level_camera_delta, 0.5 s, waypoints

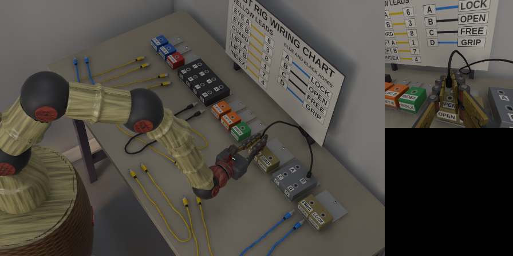R 233 1406 1088, 66 13 74, 75 -2 -66, 13. Base. Camera 1502, 1 78 63, 100 -1 0

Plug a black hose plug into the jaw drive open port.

R500512499500500498488 B500500500
